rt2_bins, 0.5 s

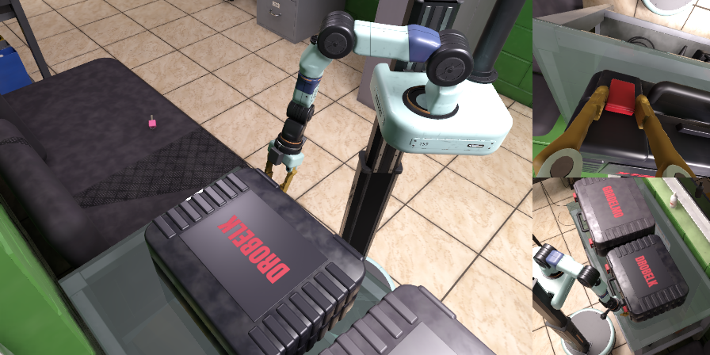R 66 -323 105, 22 -24 -95, 73 68 0, 39. Camera 774 -345 908, -68 0 -74, -3 100 2

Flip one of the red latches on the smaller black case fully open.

0 119 136 123 102 106 129 181
